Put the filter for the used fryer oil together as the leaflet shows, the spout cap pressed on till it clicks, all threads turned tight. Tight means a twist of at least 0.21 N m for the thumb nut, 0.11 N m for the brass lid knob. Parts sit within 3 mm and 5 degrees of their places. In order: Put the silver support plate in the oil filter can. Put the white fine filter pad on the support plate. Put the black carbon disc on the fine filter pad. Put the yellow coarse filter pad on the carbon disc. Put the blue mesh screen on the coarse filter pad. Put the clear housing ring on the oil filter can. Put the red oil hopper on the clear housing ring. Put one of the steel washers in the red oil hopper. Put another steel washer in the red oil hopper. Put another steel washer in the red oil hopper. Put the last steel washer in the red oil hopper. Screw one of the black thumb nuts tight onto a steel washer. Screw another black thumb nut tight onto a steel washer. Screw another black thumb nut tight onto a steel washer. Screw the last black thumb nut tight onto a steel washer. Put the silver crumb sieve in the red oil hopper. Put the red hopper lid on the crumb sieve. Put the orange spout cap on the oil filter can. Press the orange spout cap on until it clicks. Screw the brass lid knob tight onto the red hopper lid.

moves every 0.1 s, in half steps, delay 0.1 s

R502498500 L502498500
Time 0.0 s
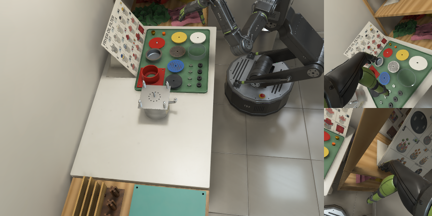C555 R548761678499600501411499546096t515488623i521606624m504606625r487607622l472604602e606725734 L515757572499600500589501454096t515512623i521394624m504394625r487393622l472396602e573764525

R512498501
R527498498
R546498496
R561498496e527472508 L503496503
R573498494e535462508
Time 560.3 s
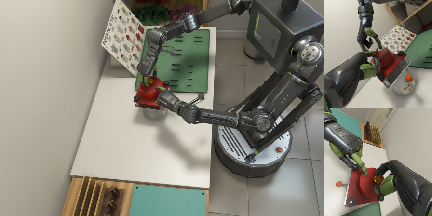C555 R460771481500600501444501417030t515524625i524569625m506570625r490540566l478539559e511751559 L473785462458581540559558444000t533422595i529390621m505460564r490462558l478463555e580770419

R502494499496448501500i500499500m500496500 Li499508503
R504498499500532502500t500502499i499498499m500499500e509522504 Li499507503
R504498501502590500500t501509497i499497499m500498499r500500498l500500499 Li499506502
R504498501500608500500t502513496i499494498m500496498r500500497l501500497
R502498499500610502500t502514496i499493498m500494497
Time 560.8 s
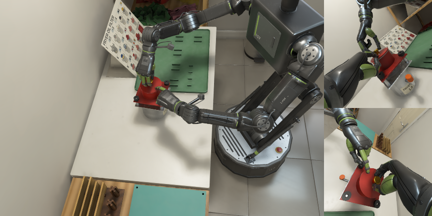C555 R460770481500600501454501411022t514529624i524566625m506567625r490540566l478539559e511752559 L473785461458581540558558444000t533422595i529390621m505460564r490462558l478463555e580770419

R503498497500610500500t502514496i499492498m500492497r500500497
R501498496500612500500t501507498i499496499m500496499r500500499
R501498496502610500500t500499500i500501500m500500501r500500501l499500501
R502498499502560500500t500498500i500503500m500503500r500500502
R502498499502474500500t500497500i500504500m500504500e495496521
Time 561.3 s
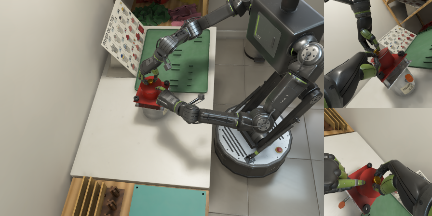C555 R460770480500600500400500494022t514529624i524566625m507567625r491540563l479539556e513754547 L473785461458581540558558444000t533422595i529390621m505460564r490462558l478463555e580770419

R501498504500412500500
R503498507500392500500i500501500m500501500 Li499507503
R503498505498388500500t501498500r500500501l501500501
R500496502498390500500t501498500l501500502
R498496501498394500500t501504500i500496500m500495500r500500502
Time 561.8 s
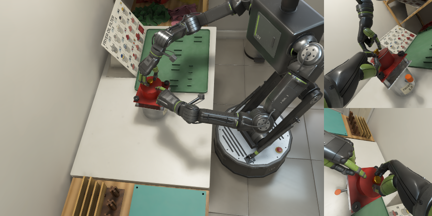C555 R460771481500600501425501434028t514526624i524569625m507570625r491540564l478539558e512753558 L473785462458581540558558444000t533422595i528391622m505460564r490462558l478463555e580770419

R498496500498394500500t500504500 Li500506502
R500496500498428500500m500495500 Li500505502
R504496499498508500500t500501500i500499500m500499500
R504496501500576500500t501511497i499496499m499496498r499501498l500500499
R506498501500602502500t502520493i499492497m499492496r500500497l500500497 Li499504501
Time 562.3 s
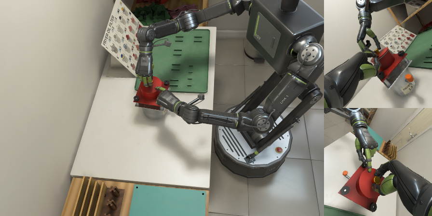C555 R459771481500600501476501403023t515528624i524566625m507566625r491540566l479539559e509748558 L473785461458581540558558444000t533422595i529390622m505460564r490462558l478463555e580770419

R504498499500606502500t503520493i499491497m499490496
R503498497500606500500t503518494i499490497m500489496r500500497
R501498496500610500500t502512497i499493499m500493498 Li500506502
R501498496500610500500t500504499i499498499m500498499r500500501 Li500507502
R501498496500592500500t500499500i500502500m500502500l500500501
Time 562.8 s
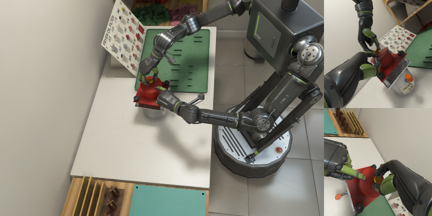C555 R460771481500600500406500466020t515531623i524565625m506566625r490540562l479539556e512753554 L473785461458581540559558444000t533422595i529389621m505460564r490462558l478463555e580770419

R502498499502510500500t500498500i500504500m500503500
R502498500502430500500i500503500
R503498507500396500500
R503498507500390500500i500499500
R501498502500392500500t500499500i500499500
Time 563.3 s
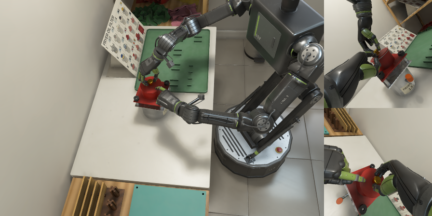C555 R460771480500600500409500458025t514528624i524568625m506569625r490540564l478539557e512754555 L473785461458581540558558444000t533422595i529390621m505460564r490462558l478463555e580770419

R500496500499392498500t501502501i500502501m500496501r500500502l500500502
R500496500499394498500
R500496502496404499500t501500500i500501500m501500500
R502498499496472499500t501507498i499495499m500497498r500501499l501500499
R504498499500556500500t501514495i499491498m500494496r500500497l501500497e513530507
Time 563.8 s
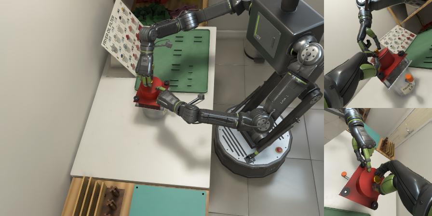C555 R459771481500600501484501401025t515529625i524570625m506567626r490540566l478539559e509747557 L473785461458581540558558444000t533422595i529390621m505460564r490462558l478463555e580770419

R506496501502598500500t502517494i499491498m500492497
R505496497500610502500t503519494i499491498m500491497r500500497l501500497
R503498497500612502500t503519493i499490497m500491496r500500497
R503496495500612502500t502516495i499492498m499492497l500500498
R501496494502610500500t501507498i499497499m500497499r499500500l499500500e501494433
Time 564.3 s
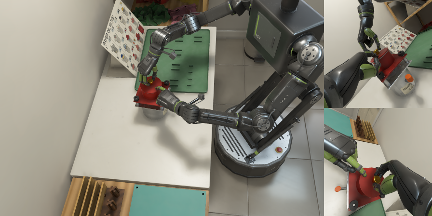C555 R460771481500600500425500434020t515531623i524567625m507566625r491540562l479539556e512754557 L473785461458581540558558444000t533422595i529390621m505460564r490462558l478463555e580770419

R501496494502608500500t500499500i500501500m500501500r500500502l500500501
R501496496501576502500t501498500i500503500m500503500
R502496499501532502500t501499500
Rm500501500
Ri500499500 Li499506503
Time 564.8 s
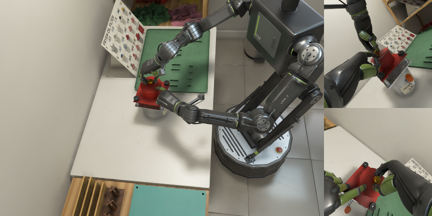C555 R460771480500600500401500513025t514529624i524569625m506569625r491540563l479539556e513753542 L473785461458581540558558444000t533422595i529390621m505460564r490462558l478463555e580770419

Rm500499500
hold
R500498500500482500500 Li500505502
R501498502498440500500 Li500506502
R501498504498406500500
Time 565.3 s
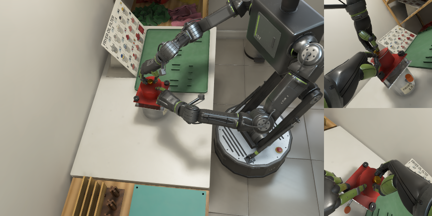C555 R460770480500600501400500508024t515529624i524568625m506569625r491540563l479539556e513753543 L473785461458581540558558444000t533422595i529390622m505460564r490462558l478463555e580770419

R501498506498392500500
R501498504500390500500
R501496504498392500500 Li500505501
R500496502498394500500t500502501i500497501m500499501r499500503l500500504
R500496502498394500500m500501501 Li500504501
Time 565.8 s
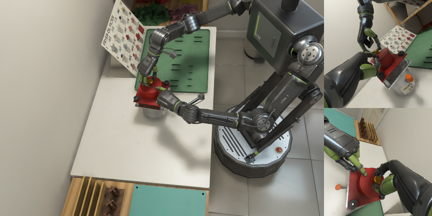C555 R460771481500600501436501423025t515529624i524568625m506569625r491540563l479539556e511753559 L473785461458581540558558444000t533422595i529390622m505460564r490462558l478463555e580770419

R500496500496416501500t501504499i499499499m500498499l500500503 Li500505501
R502496500498492501500t502514495i499494498m500493497r500501498l500500498
R504498501500566500500t502520492i499492497m500490496r500500497
R506498499500598500500m500492497l501500497 Li499506502
R505498497500604502500t501519493i498491497m500491497r500500497l501501498e512526491 Li499507503
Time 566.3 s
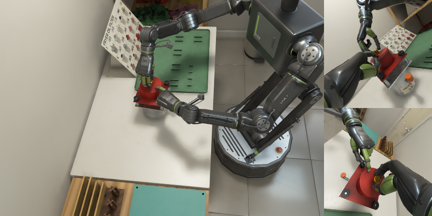C555 R459771481500600500463501407020t515532623i524567625m506567624r490540564l479539558e510750559 L473785461458581540558558444000t533422595i529390621m505460564r490462558l478463555e580770419

R503498497500608500500t502520493i498489497m499489497l501501498
R501498496500612500500t501516495i499491498m499491498l500500498
R501498496502612500500t501506498i500497499m500497499r500500501l500499500 Li500505502
R500498498502600500500t501500500i500502500m501502500l500499501
R500498500502528500500t501498500i500504500m501503500
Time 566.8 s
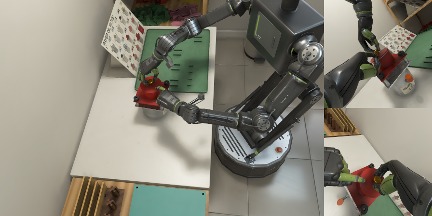C555 R460771480500600499402500482020t515531624i524566625m506566625r490540561l479540555e513755550 L473785461458581540558558444000t533422595i528390621m505460564r490462558l478463555e580770419

R501498502502442500500l500500501 Li500506502
R503498507500400498500i500501500
R503498507500390500500i500499500
R501496502500392500500
R501498502500394500500t500500501i500498501m500497501r500500504l501500503 Li500506502
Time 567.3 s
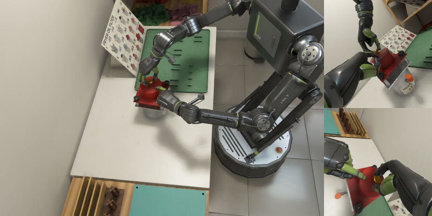C555 R460771481500600500417500444025t515529624i524569625m507570625r490540562l478539556e512754556 L473785461458581540558558444000t533422595i529390621m505460564r490462558l478463555e580770419

R500498500498392500500t500502500i499499500m500499500r500500503
R500496500498396500500t501512497i499495499m499494498r500501501l500500501
R502496500498458500500t502522492i498490497m499490496r500500497l500500497
R504496499498542500500t502522492i499490497m499490496r500500497l501500497
R506498499500590500500t502522492i499488497m500488496r500500497
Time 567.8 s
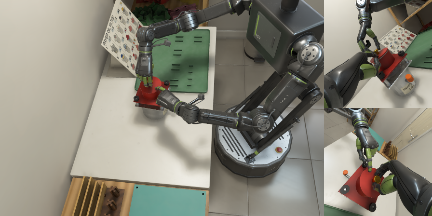C555 R459771481500600501483501401021t516532623i523568625m506568625r490541564l479539558e509748556 L473785461458581540558558444000t533422595i529390621m505460564r490462558l478463555e580770419

R504496499500604500500r500500497l501501498
R503496497500606500500l500500498
R503498497500608502500t502520492i498490497m500490496r500500497l500500498
R501498496501610502500t501511497i499495499m500495498r500500499
R501498496502610500500t500501500i500501500m499500500r500500501l500500501
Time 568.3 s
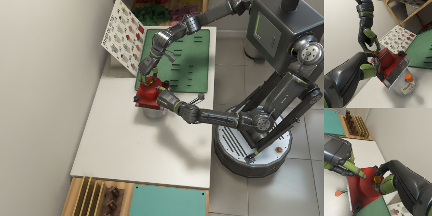C555 R460771481500600500411500455020t515532623i524566625m506567625r490540560l479539554e512754556 L473785461458581540559558444000t533422595i529390621m505460564r490462558l478463555e580770419

R500496498502562500500t500498500i500502500m500502500
R502498500502474500500t501498500i500504500m500503500
R501498504500412500500e491498566 Li500506502
R503498507500392498500i500499500
R501498506500390500500i500498500m500499500
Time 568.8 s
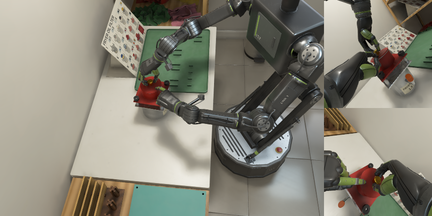C555 R460771480500600500405500470026t515529624i524570625m506570625r490540561l479539555e512754553 L473785461458581540558558444000t533422595i529390621m505460564r490462558l478463555e580770419

R500496502498392500500t500497500i500499500r500500502l501500502
R500496502498394500500t500501501i500499501m500496501r500500505l500500505
R500498502498394500500i500501501m500496501
R500496502498426500500t500499500i499500500m500501500
R504498499498506500500t500506498i499496499m500498498r499500500l500500499e506514491
